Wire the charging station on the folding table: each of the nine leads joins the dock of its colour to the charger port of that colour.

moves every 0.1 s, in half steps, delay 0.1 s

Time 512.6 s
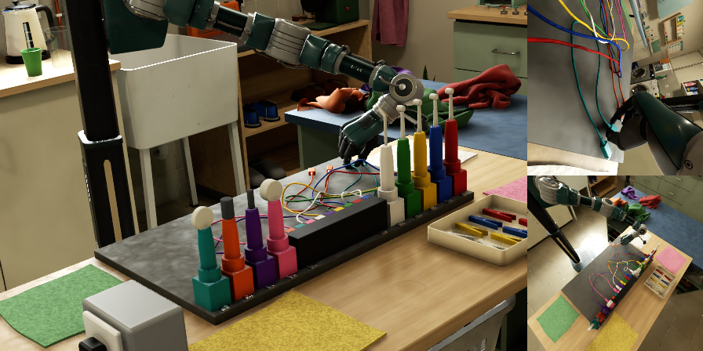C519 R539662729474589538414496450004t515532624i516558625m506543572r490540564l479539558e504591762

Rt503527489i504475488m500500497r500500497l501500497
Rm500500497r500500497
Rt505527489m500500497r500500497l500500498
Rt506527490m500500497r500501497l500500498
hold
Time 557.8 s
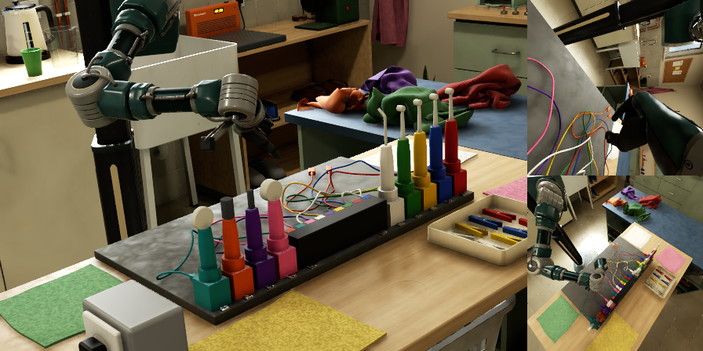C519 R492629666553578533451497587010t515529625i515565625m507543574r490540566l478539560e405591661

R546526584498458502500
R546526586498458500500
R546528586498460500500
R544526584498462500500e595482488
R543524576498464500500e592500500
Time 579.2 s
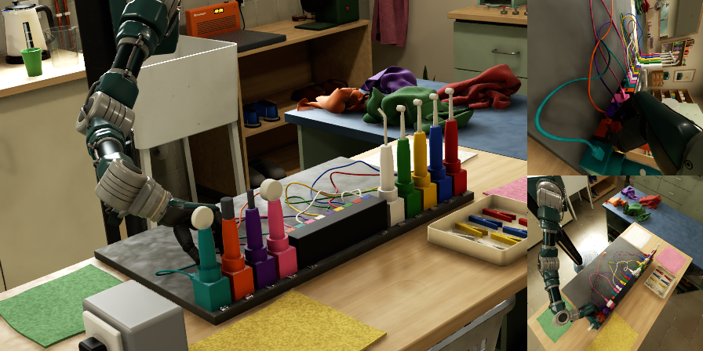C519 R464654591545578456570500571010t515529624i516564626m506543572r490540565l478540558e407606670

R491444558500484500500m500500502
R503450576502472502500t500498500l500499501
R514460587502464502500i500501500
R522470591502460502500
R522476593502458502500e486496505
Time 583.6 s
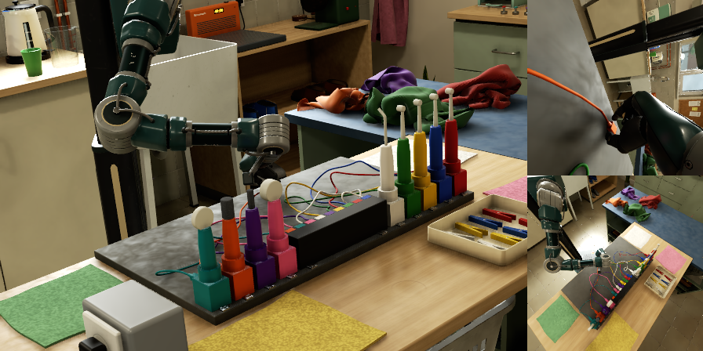C519 R487663705534582546423497563013t514527624i515567626m507543574r490540566l479539560e413609670

R500500502500502502500
R502496502500504502500t502502501i500497500
Rt502504501i501495500
R500498502500502500500t501505500i500494500
Rt500506500i500494500
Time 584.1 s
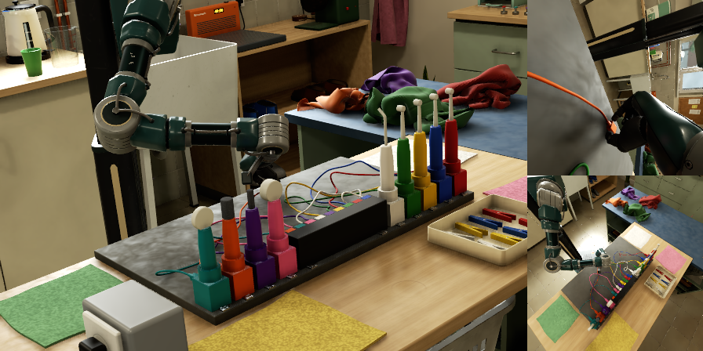C519 R488663705535582545424497565010t514528625i515564626m507543574r490540566l479539560e413609670

Rt500506500i500494500
Rt501502499i501497499
Rt502511496i502488496m500500499r500500499l500501499
Rt503521492i504479491m500500497r500500497l501500497
Ri503481492
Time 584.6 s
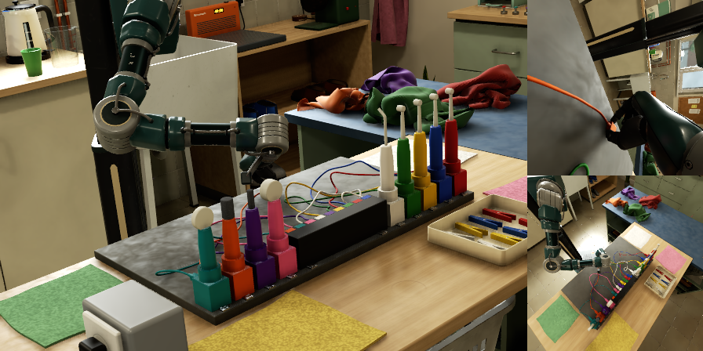C519 R487663705535582545424497565005t515531625i516559626m507543574r490540566l479539559e413609670

Rt501512497i501488496m500500497r500500497l501501497
Rm500500497r500500497l501500497
Rt501512496i502489496m500500497l500500498
Rm500500497r500500497l500500498
hold
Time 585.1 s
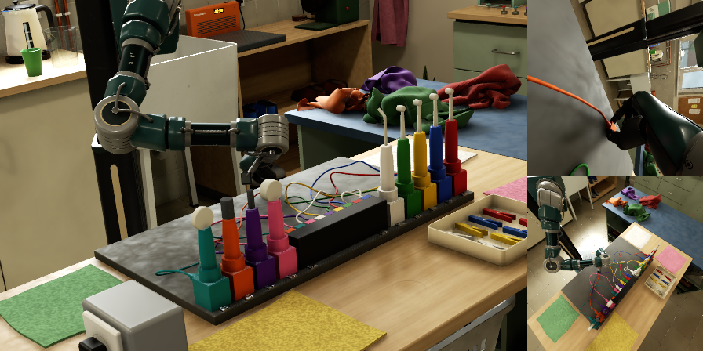C519 R488663705535582545424497565004t515532624i516559625m507544569r490540561l479539555e413609670

R500486502m500500497r500501497l500501498
R498464500
R496446492500508500500m500500497l500501498
R495440480500520500500m500500497r499501498
R493448470498532498500
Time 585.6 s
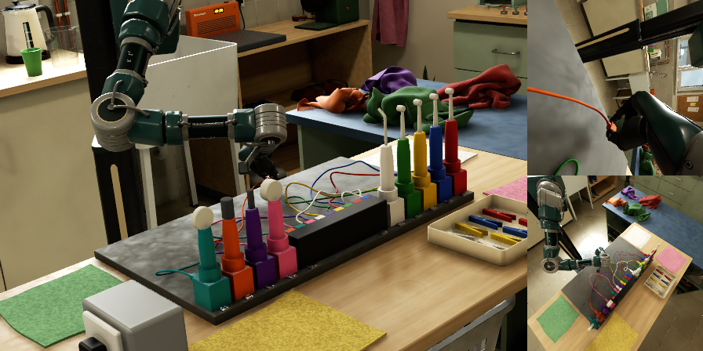C519 R487656704537582544427497568004t515532624i516559625m507544565r491541557l479541552e411607669

R492462466498536498500t501515496i502486495m500501498r499501499l500501499
R490474462498540498500t502517494i503483493r500502499
R492476462498540498500t502512497i502488496
R494478460498540500500
R494478462498540500500
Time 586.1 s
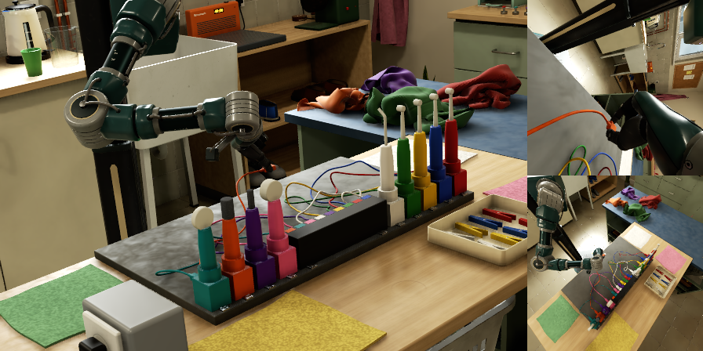C519 R486647694550582528452499588005t515532624i516559625m507545562r490543556l478542551e399606673

R492480460498540500500t501512496
R490482458498540498500e459496524
R490484454498540498500
R486488449498540500500
R484492447498540500500
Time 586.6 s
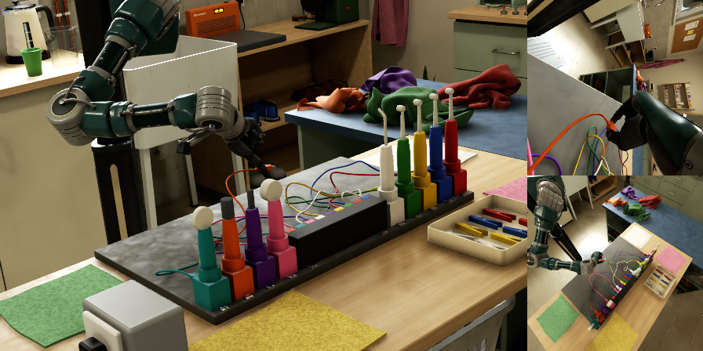C519 R484642681557582509485500599005t515532624i516559625m507545562r490543556l478542551e389606679

R484496445500540500500
R482496445500540500500
R484496443500540500500
R484494445498540500500
R484494445498540500500
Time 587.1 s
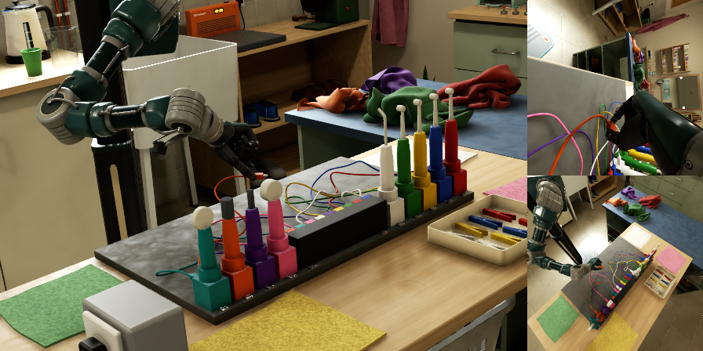C519 R480641666556582489519500598005t515532624i516559625m507545562r490543556l478542551e382607686

R486496443500540500500
R489498439500540500500
R499504432500540498500
R510512420500540498500
R522520409502538496500
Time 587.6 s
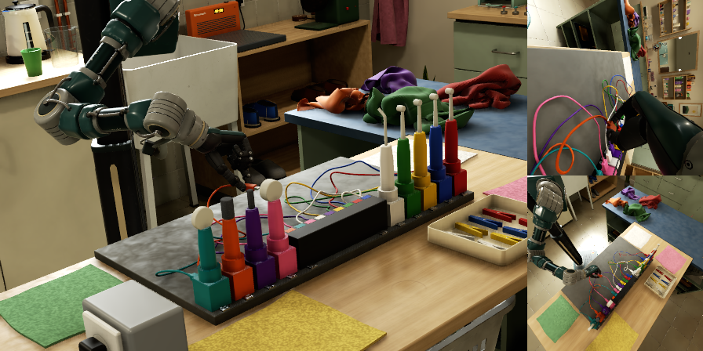C519 R477641649550582471552499586005t515532624i516559625m507545562r490543556l478542551e379608691

R532526403504536496500t502515496i502486495
R536534409504532496500t502517494i503483493
R535542421502526496500t502520493i503480492
R531544441500516498500t503522492i504478491
R526542463t503525490i505476489
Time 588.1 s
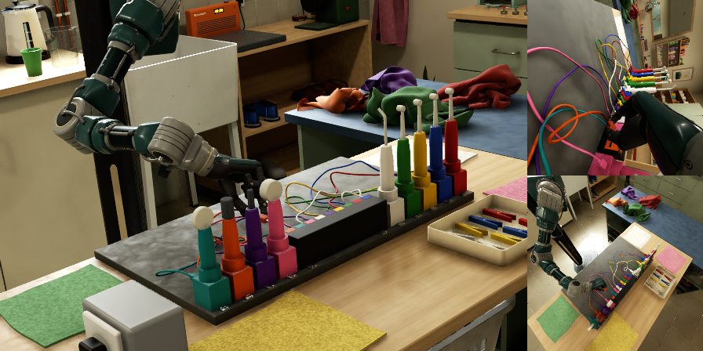C519 R484650626543582461573494568004t515533624i516559625m507545562r490543556l478542551e390612685

R517530483t503526490i505475488e525502485
hold
R502502502t502518494i503482493
Rt502511497i502489497
Ri502489496
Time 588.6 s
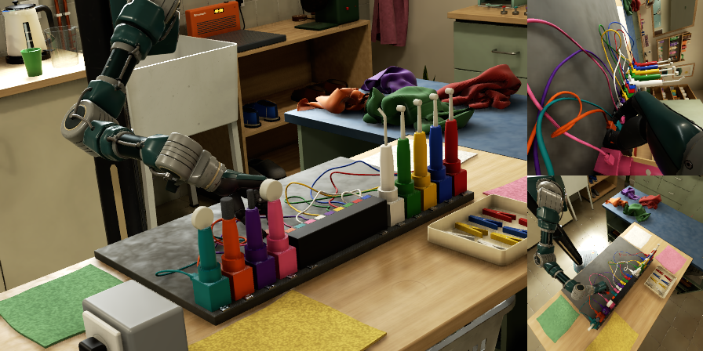C519 R487655623542582461574495567004t515533624i516559625m507545562r490543556l478542551e395613683

hold
hold
hold
R502498502
hold
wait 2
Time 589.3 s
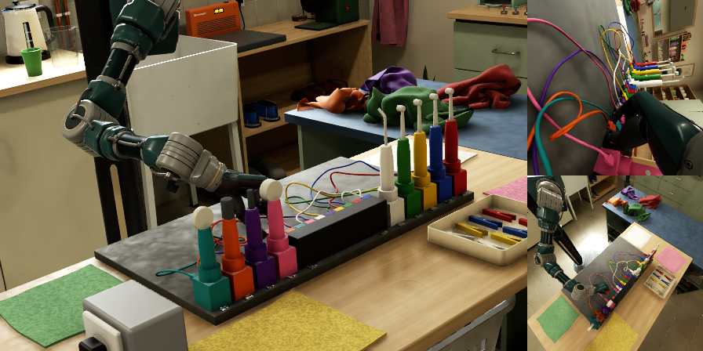C519 R487655623542582461574495567005t515532624i516559625m507545562r490543556l478542551e395613683

R508502492500502496500t501513496
R515504485498502494500
R519504481498502494500
R515502485
R508500492
hold
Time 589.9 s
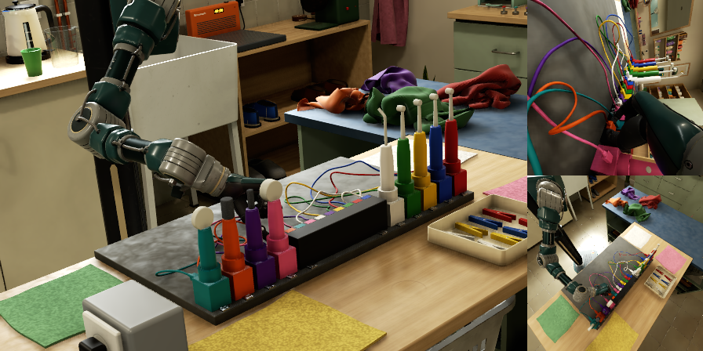C519 R490655619545580460574492567005t515532624i516559625m507545562r490543556l478542551e399614681

R500498502
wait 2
R502500498
R504500494
R506498492
R508498494t501514496i502487496
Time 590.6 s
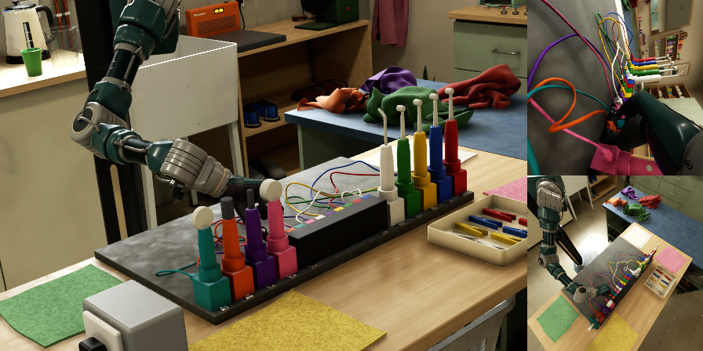C519 R490656618544580460574492566005t515532624i516559625m507545562r490543556l478542551e400614681

R506498494t502518494i502485494
R502500496t501515495i502486495
R504498500t501517494i502484494
R508500502t501519493i503481492
R506500500t502522492i504479491
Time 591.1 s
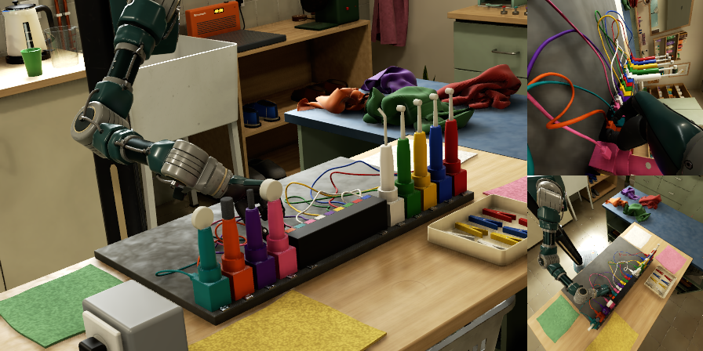C519 R491655617544580460574492567004t515532624i516559625m507545562r490543556l478542551e401614680

R502502496t502525491i504477490
R502500494t502528489i505474488
R506500496
R510498494
R510498490t503527489
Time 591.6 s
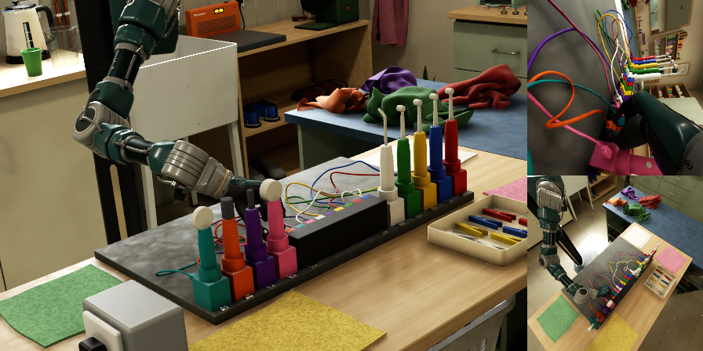C519 R491656616544580460574492566004t515533624i517559625m507545562r490543556l478542551e401614679

R511498488
R513500487
hold
hold
hold
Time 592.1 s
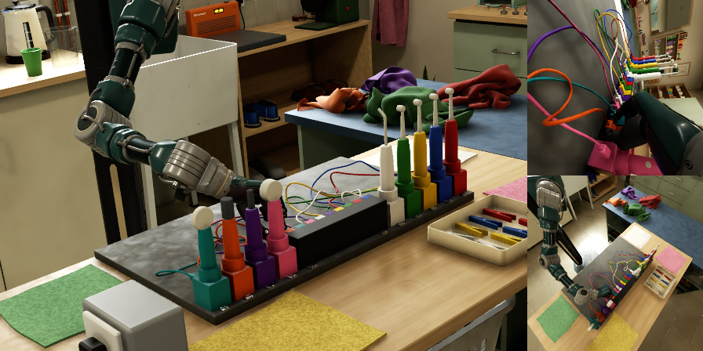C519 R492655616544580460574492567003t517533624i516559625m507545562r490543556l478542551e403614678

R512500491t502531486i505469484
R513502489t502532485i506468483
R515502487
hold
R510502490
R510502490t502532485
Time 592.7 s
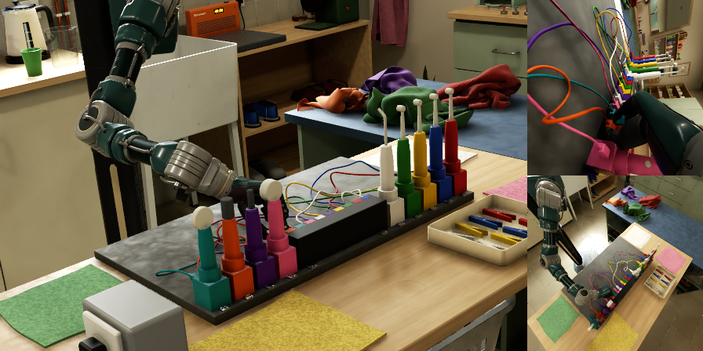C519 R493655615544580460574492567003t517534624i516559625m507545562r490543556l478542551e404613678

hold
hold
R504502496
R500500500t501525490i504475489
R498502500t500509497i501491497
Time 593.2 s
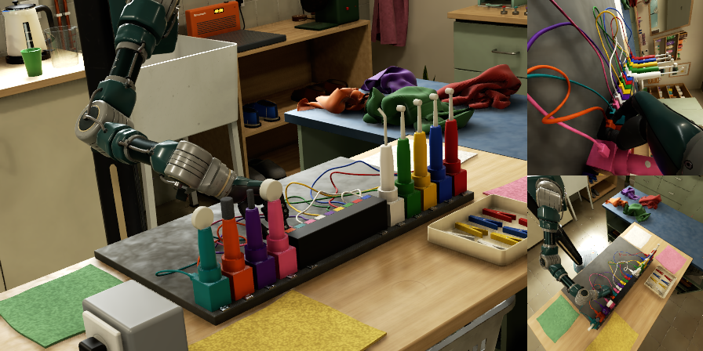C519 R493655615544580460574492567003t517534624i516559625m507545562r490543556l478542551e404613678

Rt500499500i501500500
Ri500501500
Rt500498500i500501500
Rt500498500i499502500
Rt501497500
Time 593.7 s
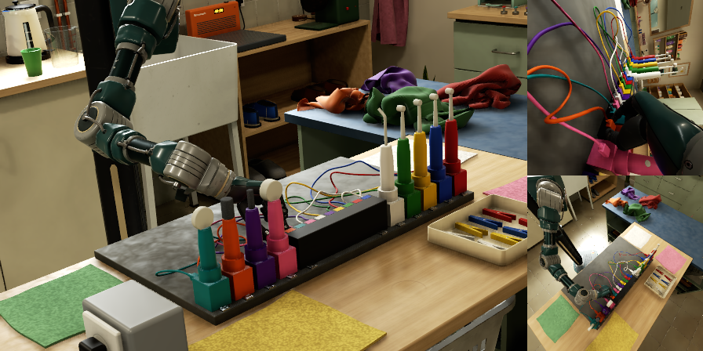C519 R492655615545580460574492567006t517532624i516561626m507545562r490543556l478542551e403614678

hold
Rt500499500
R500498502i500501499
R494482508
R489462520
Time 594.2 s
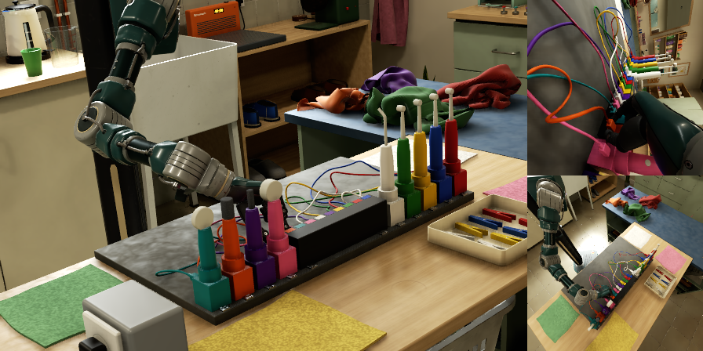C519 R492655615545580460574492567009t518530624i516563625m507545562r490543556l478542551e403614678

R488448542i500501500
R491446564498502502500t499500500m500499505r500499502l500499501
R502454582498502504500m500498507r500498506l501498505
R512460595498502506500t498499501i499500501m500498508r500498504l500499504
R518466601500500506500m499500507r500498507l500499503
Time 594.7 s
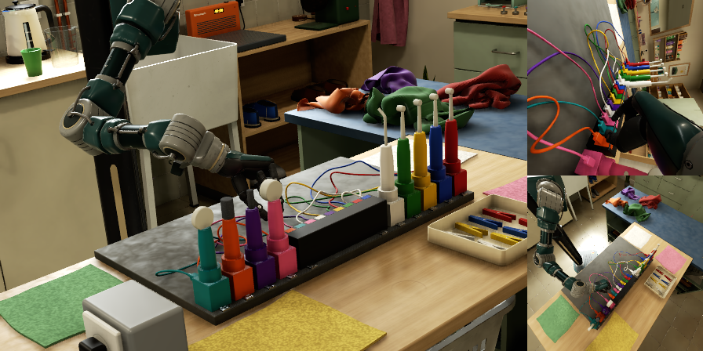C519 R490644626543580458575494566009t517530624i516564625m507543567r490542558l478541552e393612683

R520468601500502506500l501498503
R518472591500502506500m500500502r500499505l501498503
R516474581m500501501r500500502
R511480563500500502500l500500501
R508486548500500502500m500501501l500501501
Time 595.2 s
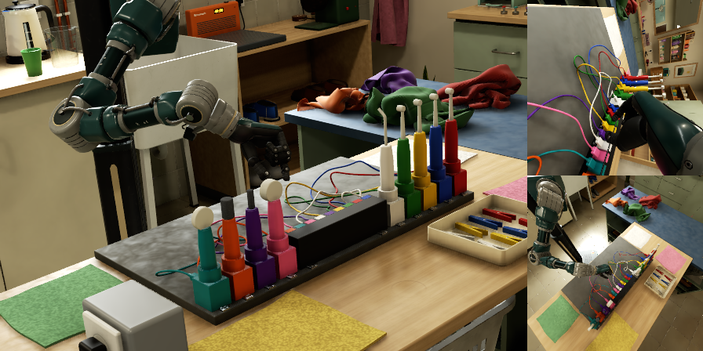C519 R494637649538582457576499565010t515528625i515565626m506543573r490540566l479538558e388612687

R505492526m500500501
Rl500501501
hold
hold
hold
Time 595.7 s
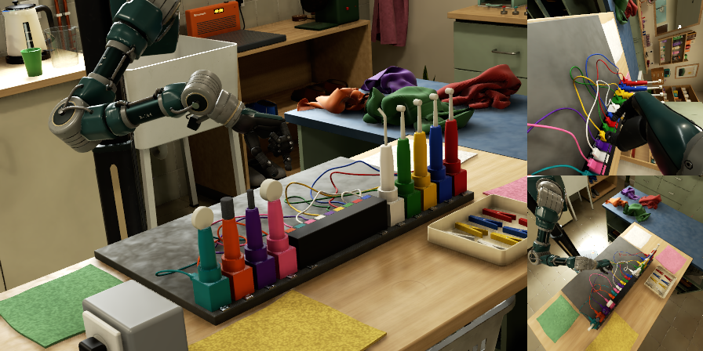C519 R496635655537582457576499565010t515528625i515564626m506543574r490540566l479539559e387612687

R520502509
R543506518
R569510525
R583512530
R595512534
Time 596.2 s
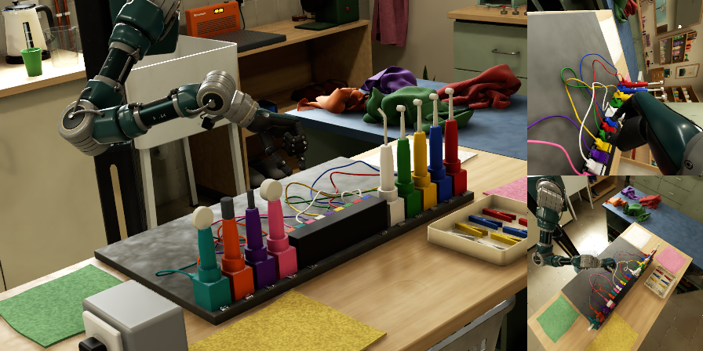C519 R505637658537582457576499565010t515528625i515564626m506543574r490540566l479539559e393614685

R598514536
R600514538
R600514538
R600512536
R600514536
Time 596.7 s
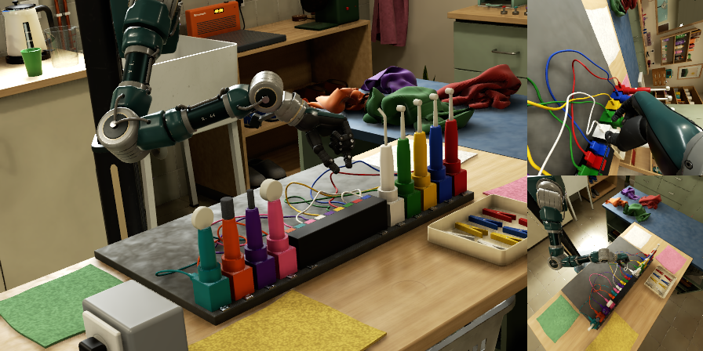C519 R530640666537582457576500565010t515528625i515564626m506543574r490540566l479539559e414618678

R598514538e596516508
R596516538e595516518
R589518534e585514522
R575522529e571508523
R547528520e545508520
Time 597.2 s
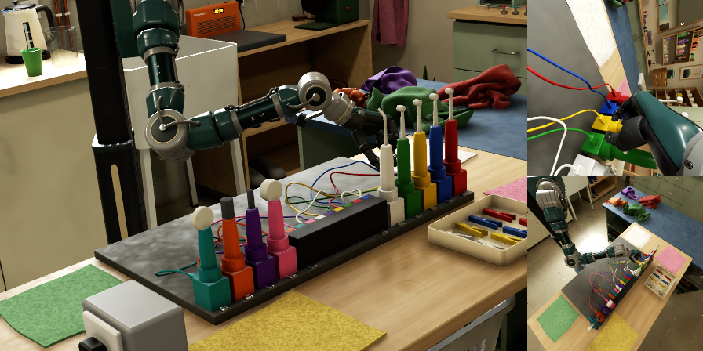C519 R554645674537582456576500564010t515528625i515564626m506543574r490540566l479539559e438621680

R523530513e521508515
R506522506e506506508
Re502502504
hold
hold
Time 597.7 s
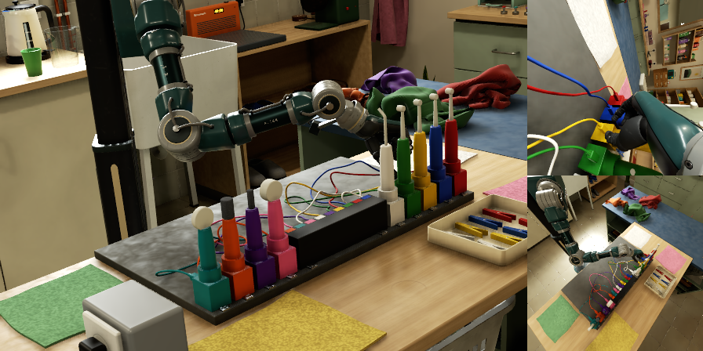C519 R559650676537582456576500565010t515528625i515564626m506543574r490540566l479539559e444622684

hold
hold
R496498502
R494496502
hold
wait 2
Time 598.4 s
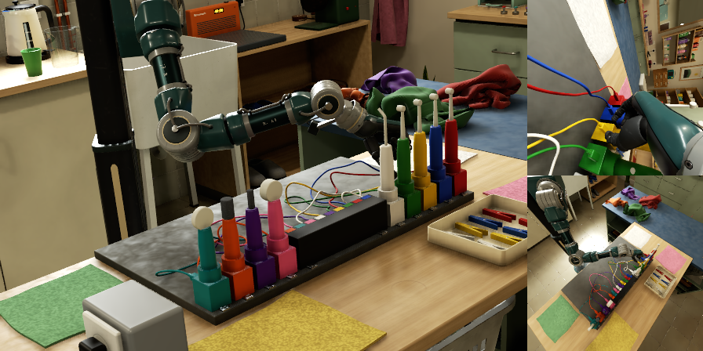C519 R559650676537582457576500565010t515528625i515564626m506543574r490540566l479539559e443622683

R502514498
R506526494498498500500
R506532492
R504522494
R500514498
R498504502
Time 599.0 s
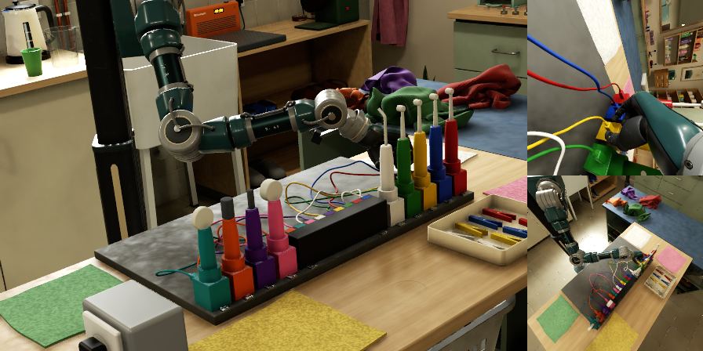C519 R560655674537582456576500565010t515528625i515564626m506543574r490540566l479539559e444623684

hold
hold
hold
Rt500507500i501494500
hold
Rt500507500i501493500
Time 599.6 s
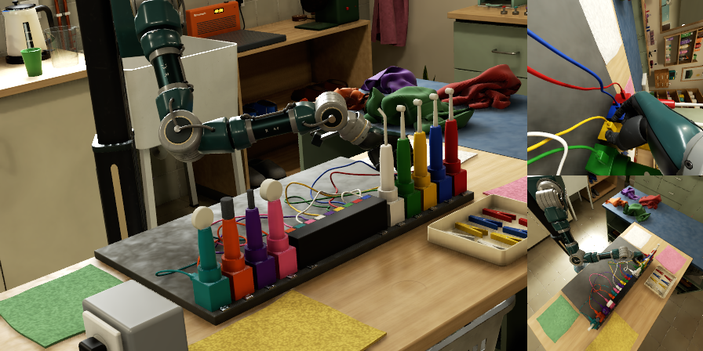C519 R560656674537582456576500565006t515532625i516562626m506543574r490540566l479539559e444623684

Rt500501500i501494500
Rt500507498i501494498
Rt501518493i502483493m500500497r500500498l500500498
Rt503529487i505475487r500500497l501500497
Rt504531486i506472486m500500497
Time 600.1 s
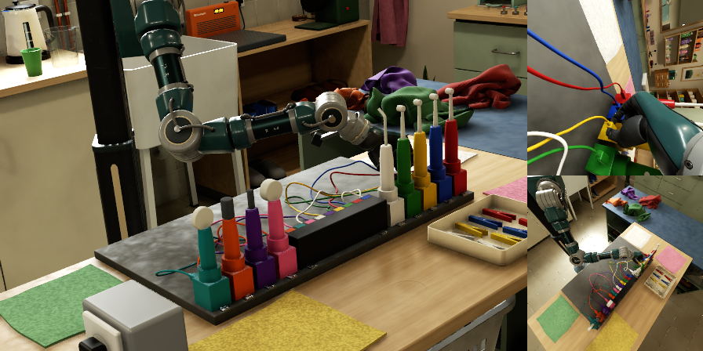C519 R560656674537582456576500565001t515535625i516557626m506544573r490540565l478539558e444623684

Rm500500497r500500497l501501498
Ri506472486m500500497r500500497l501500498
Rm500500497l500500498
Rm500500497r500500497l500500498
hold
Rm500500497r500501497l500501498
R500498500
R502498498m500500497l500501498
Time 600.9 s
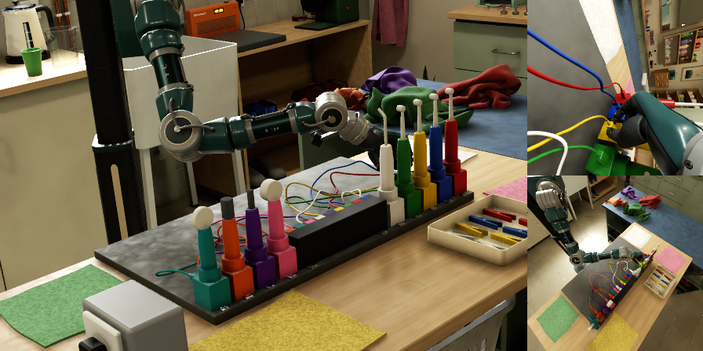C519 R560656674537582456576500565000t515536624i516557625m507544566r490540558l479540553e444623684

R504498496r499501499
R504498492
R504498492m500501498r500501499l500501499
hold
hold
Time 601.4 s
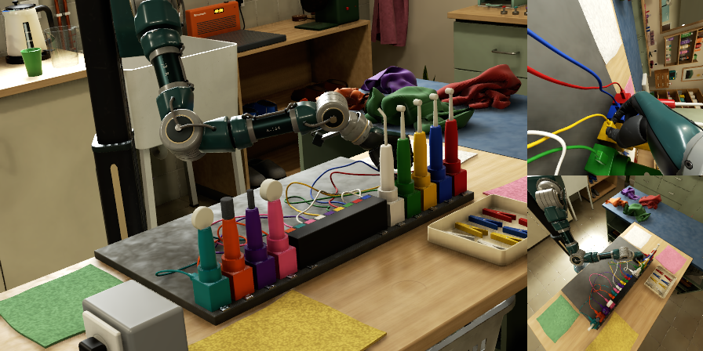C519 R561656674537582457576500565000t517536624i516557625m507545563r490542557l478542551e445622684

Rt501529487r499502499
hold
R502496492
R503494488
R503494486
R505496486
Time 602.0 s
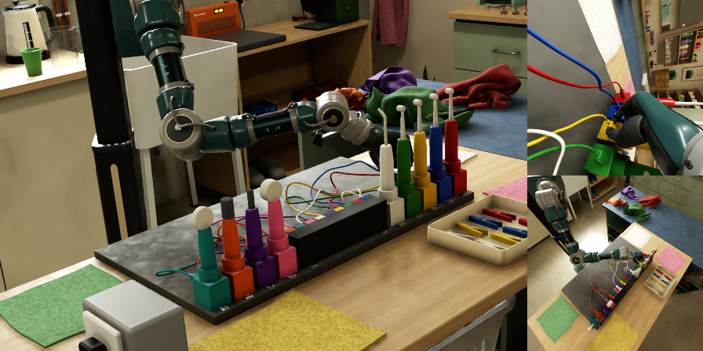C519 R561656674537582457576500566000t517536624i516557625m507545562r490543556l478542551e445622684

hold
hold
R502496494
R498496500t500522491i504478490
R498498500t500508498i501492498
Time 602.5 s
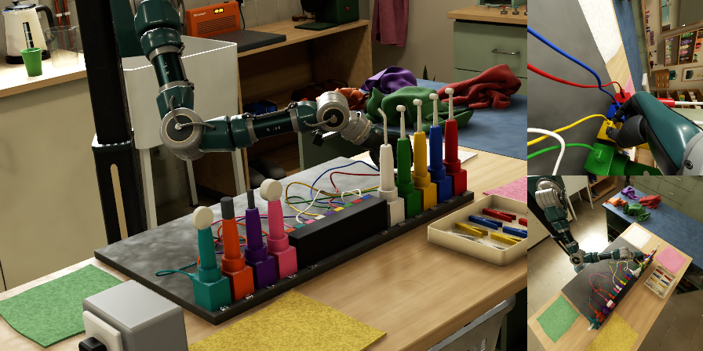C519 R561656674537582457575500566000t516536624i516557625m507545562r490543556l478542551e445622683

Rt501500500i499500500
Rt500499500i499501500
Rt500498499i500501499
Rt500498499i500501499
Rt500494500i500504499m500500502r500499501l500499501
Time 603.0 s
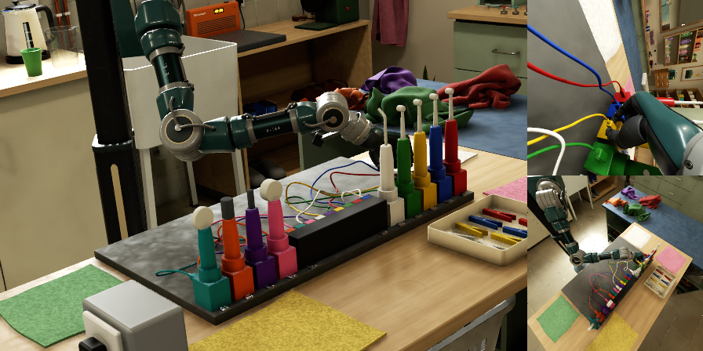C519 R561656673537582456576500565004t517534624i516560626m507545562r490543556l478542551e445622683

Rt499496501i499505500m500497504r500499502
Rm500500505r500498506l500499504
Ri500501500m500498505r500499504l501497505
Rt499500500m500500507r500499507l501498506
Ri500499500r500499505l500500503
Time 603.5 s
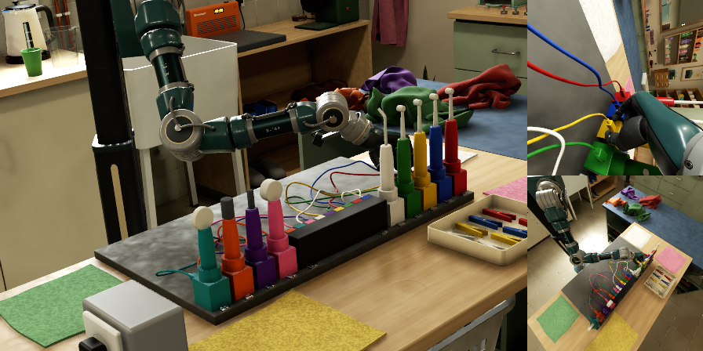C519 R561656673537582456576500565010t516529625i515565625m507543568r490541561l478539555e445622683

Rm499501504r500499503l500501503
Rr500500502l501500502
Rm500500502l501500501
Rl501500501
R494486508m500500501
R487464515
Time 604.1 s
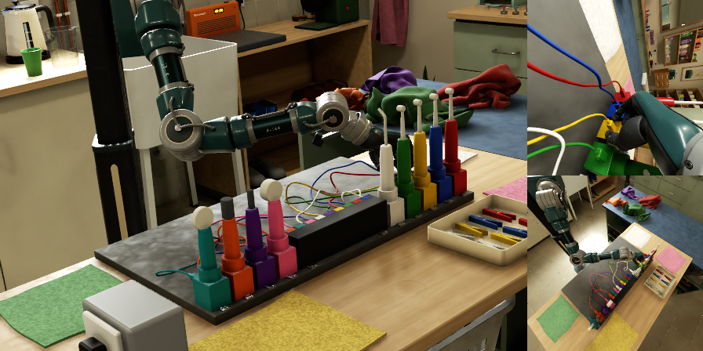C519 R561656673537582456576500565009t515529625i515565625m507543574r490541566l479539559e445622683

R469442527t500495500i500505500
R448430536t500490500i500510500e464500492
R428428541i500509500e450502492
R416428542e442500491
R408430542e436496489
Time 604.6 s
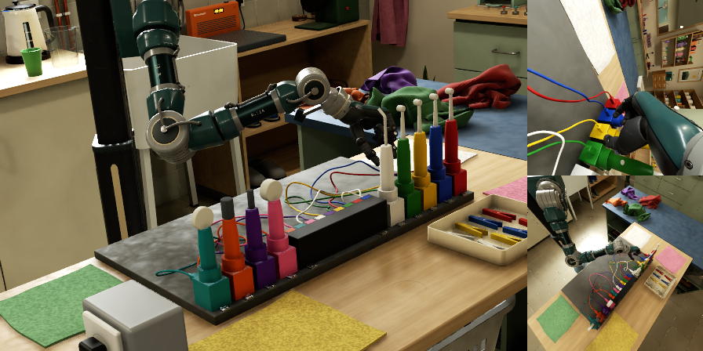C519 R550641681538582456576500565023t515521625i515574625m506543574r490541566l479539560e438622682

R404434538e434494493
R400440534e430494495
R395444529e426492499
R395448527e424492505
R401454524
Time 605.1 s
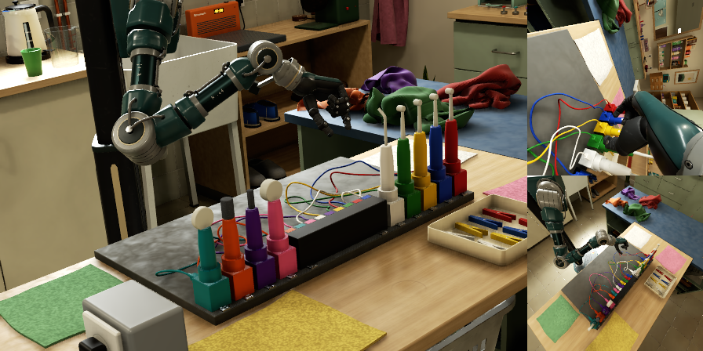C519 R525625689538582456576500566024t515520625i515574625m506543574r490541566l479539560e421621681

R415464518
R435472513
R460482508
R482492505
hold
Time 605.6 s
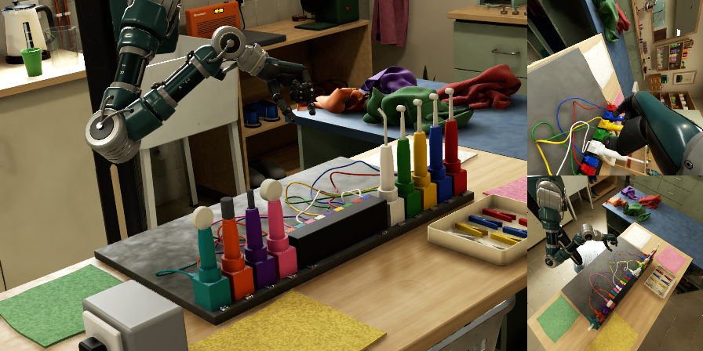C519 R509618693538582456576500566024t515520625i515574625m506543574r490541566l479539560e406619683

hold
hold
hold
hold
hold
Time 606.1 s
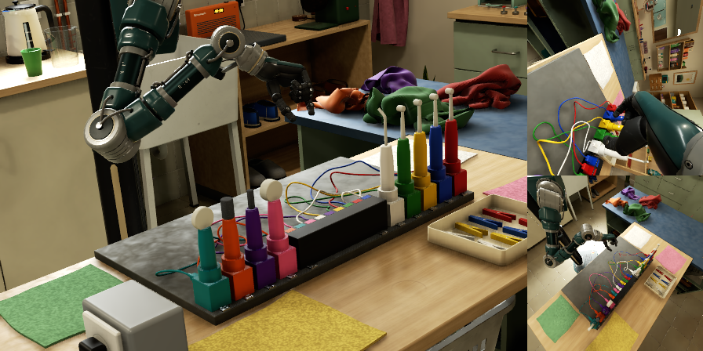C519 R509618693538582456576500565024t515520625i515574625m506543574r490541566l479539560e406619683

hold
hold
R500500502
hold
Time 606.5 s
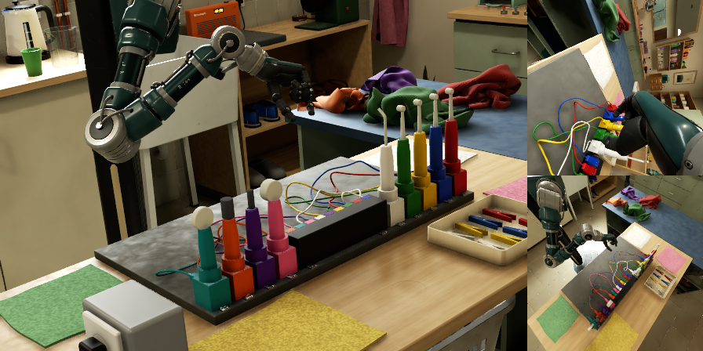C519 R509618693538582457576500565024t515520625i515574625m506543574r490541566l479539560e406619683

hold
R500500504
done
